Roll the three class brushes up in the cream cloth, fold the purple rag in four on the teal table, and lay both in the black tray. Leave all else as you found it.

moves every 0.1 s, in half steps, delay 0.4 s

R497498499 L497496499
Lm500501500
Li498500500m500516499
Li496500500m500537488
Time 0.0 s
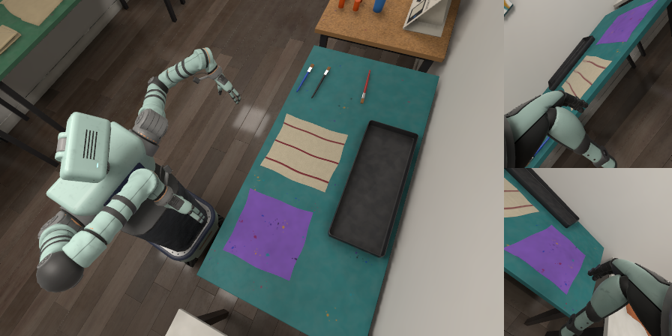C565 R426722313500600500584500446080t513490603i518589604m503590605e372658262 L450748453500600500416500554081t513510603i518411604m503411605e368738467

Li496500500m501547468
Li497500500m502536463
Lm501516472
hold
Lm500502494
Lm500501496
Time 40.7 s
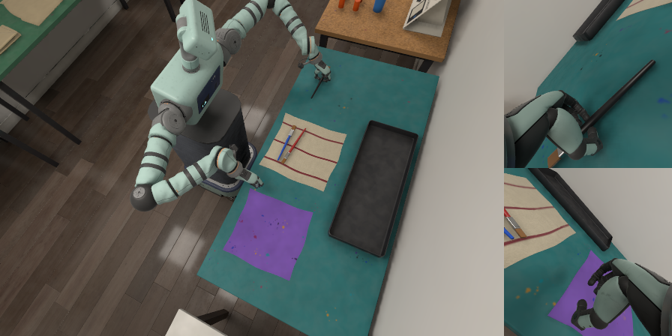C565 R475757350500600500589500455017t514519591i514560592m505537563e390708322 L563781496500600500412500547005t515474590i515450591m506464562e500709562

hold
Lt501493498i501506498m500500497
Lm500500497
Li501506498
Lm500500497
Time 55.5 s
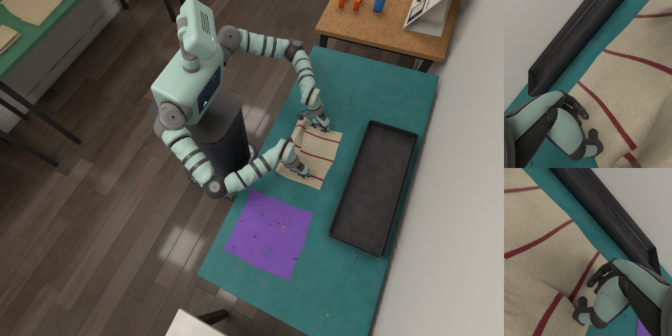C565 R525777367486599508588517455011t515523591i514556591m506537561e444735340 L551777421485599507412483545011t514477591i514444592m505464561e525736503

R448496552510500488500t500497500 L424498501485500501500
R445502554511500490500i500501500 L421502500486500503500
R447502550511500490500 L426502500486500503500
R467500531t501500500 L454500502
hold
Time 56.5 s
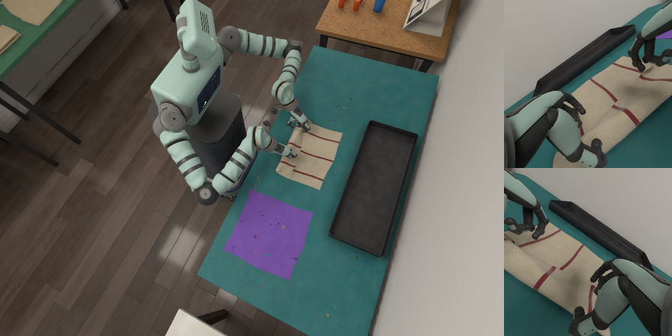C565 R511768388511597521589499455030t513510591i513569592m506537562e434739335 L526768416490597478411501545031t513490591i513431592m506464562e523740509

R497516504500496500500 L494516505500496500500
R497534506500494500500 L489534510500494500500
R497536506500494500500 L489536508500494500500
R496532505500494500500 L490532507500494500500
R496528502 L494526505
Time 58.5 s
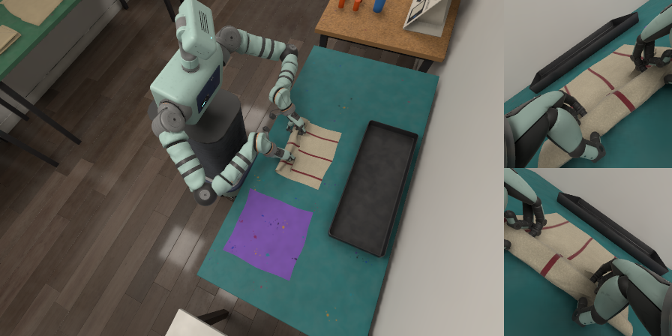C565 R510779389510597522591500459013t514523591i514560592m505536560e431746337 L524778418491597478409501541017t514482592i514443592m505463558e521746510

Ri501491498m500500498 Lt500492497i501508497m500500499
Rt500506498i501492498m500500498 Lt500492497i501507498m500500499
Rm500500498 Lt501492498i501506499
Rt500508497i501493498m500500498 L500506500t500495499i500503501
Ri501492498m500500498 Lt500497499i500502501
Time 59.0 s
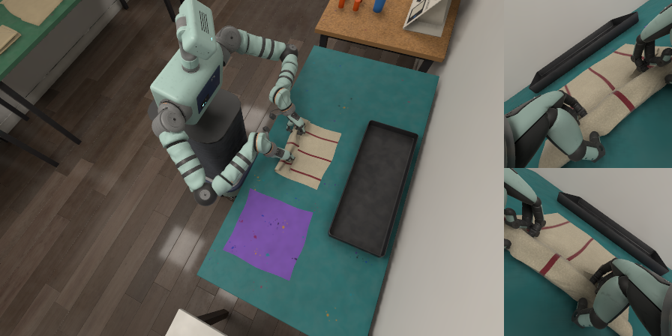C565 R510779389510597522591500459012t514521590i515554590m506536557e431746337 L524778418491597478409501541013t514481591i515449590m505462554e521746510

R501502502m500501498 Lt500499500i500500502
Lt500501500i500499502m500501504
Rt500507497 Lm500501506
Rt500506497i501492497 Lm500501506
Ri501493498 Lm500500506
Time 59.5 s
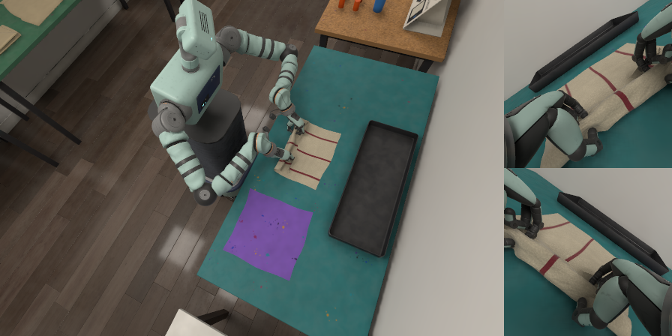C565 R510779389510597522591500459011t515522591i515553591m505537554e431746337 L524779418491597478409501541006t514476590i516454589m505462553e520747510

Rt500505498
Rt500504498 Lm500500506
Ri501493498
Ri501494498m500500501
Rt500503498
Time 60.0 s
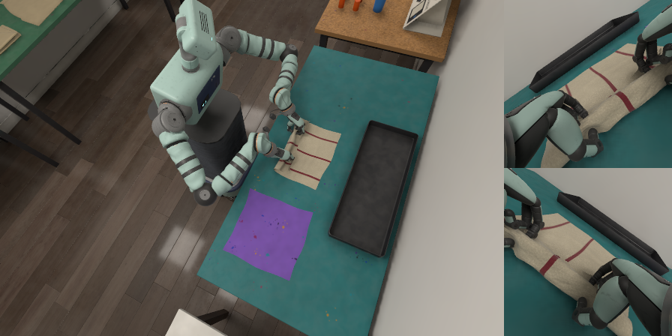C565 R510779389510597522591500459011t515522591i515553592m505538553e431746337 L524778418491597478409501541006t514477590i516453590m506464555e520747510

Ri501495498m500499502
Rt500502498m500499503
R501500502501500502500t500502499 L498508501500500504500
R501494502507500514500m500500503 L500504500506500515500
R501486502512500528500m500500503 L500496500512500528500
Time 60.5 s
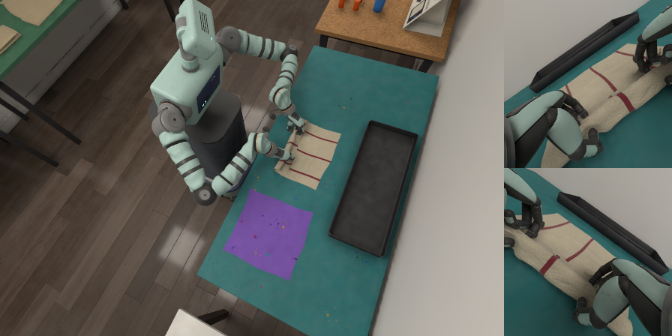C565 R510779389510597522591500459011t515522591i515553592m505538553e431746337 L524778418491597478409501541006t514477590i516453591m506464556e520747510

R503480501515500533500 L500490500516500535500
R503476501517500536500i501496499 L500486500517500536500
R500476500518500538500t500502498m500500502 L498482501518500538500
R498476501518500538500 L498478501517500541500
R500476500518500538500m500500502 L498476501517500541500
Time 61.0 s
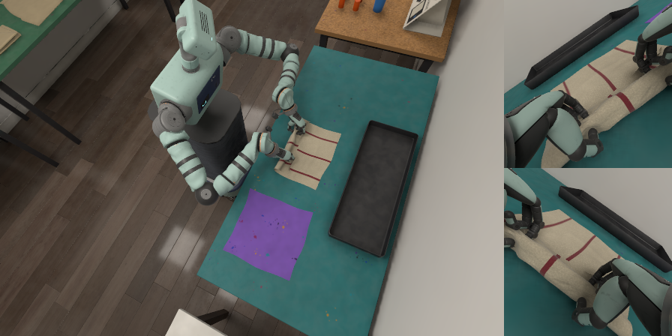C565 R510778389499596526591512459011t515522592i515553592m505537556e434743337 L524778418481597482409489540006t514477590i516452591m506464558e522744509

R502478499518500538500t499501499i500497499 L500478500518500538500
R500480500517500536500m500500502 L502482499516500535500
R502484499516500530500 L502486499514500531500
R507498496 L505496497t500498500i499494500m500500501
R512510496500500500500t500502500i499503500m500500502 L511508494500500500500
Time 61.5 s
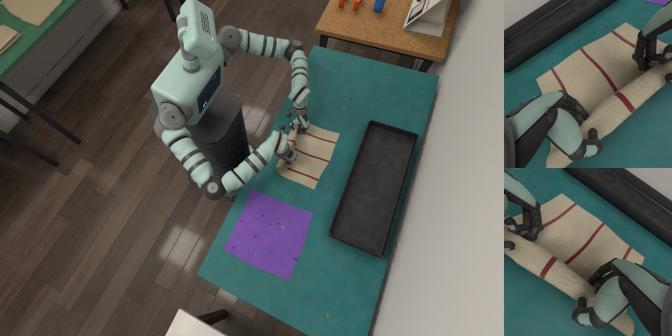C565 R510772389466585541579549464010t515522591i515553593m505537558e443732339 L523773419446584497421450535007t514477590i516452591m506464561e525735503

R512516494495500491500 L514514493494500489500
R514516493493500486500 L514516493493500483500
R515516494488500477500i500501500m500500501 L515516494491500478500e491528505
R513514495486500469500 L515514494487500471500
R511510494485500467500 L512510494485500467500
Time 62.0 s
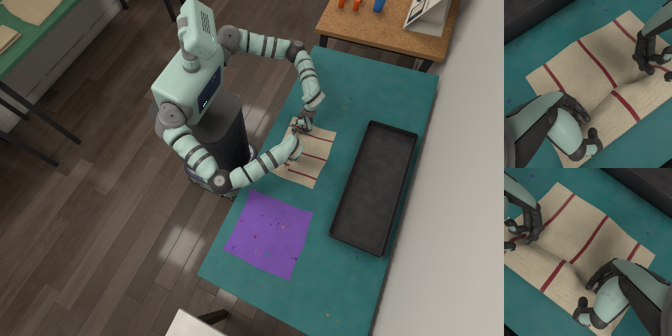C565 R512770388450571549567568470008t514523591i515551592m505537561e449728342 L525771418430571504433432530007t514476590i515448591m506464562e526731497

R512508494485500467500t500501500e479532495 L512506494485500467500
R511508494485500467500 L511506494485500467500
R507508496486500469500 L507506496484500470500
R493504504491500478500 L493502504489500479500
R479500511494500489500 L480500510494500488500
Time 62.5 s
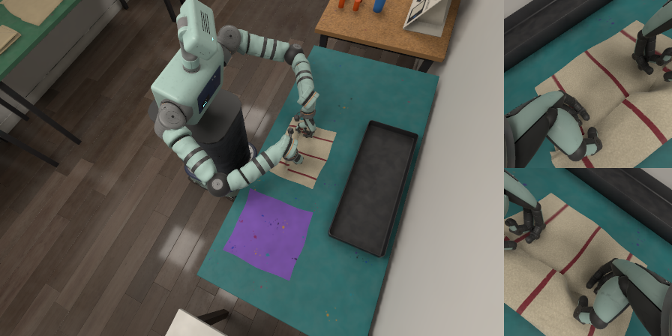C565 R517776386468586541581547464008t514524591i515554592m505537562e445734341 L530776415448586496419453536008t514475590i515446591m506464562e525737500

R482498509497500495500 L484500508
L493498504
hold
hold
hold
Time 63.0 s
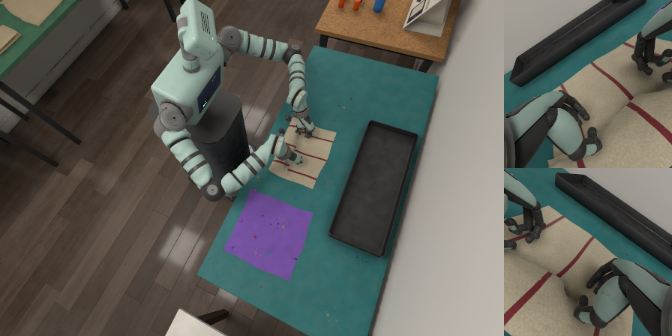C565 R517778386489594531589523461007t514525591i515554592m505537562e439740339 L531778415470594486411477540008t514475590i515446591m506464562e523742505

hold
hold
Rt500499500i500501500 Li500499500
R494496501502500504500t499493501i499506500 L492496502501500502500t499506501i499494500
R488496504503500505500t499488500i499512500 L488494504503500505500t499512500i499488500
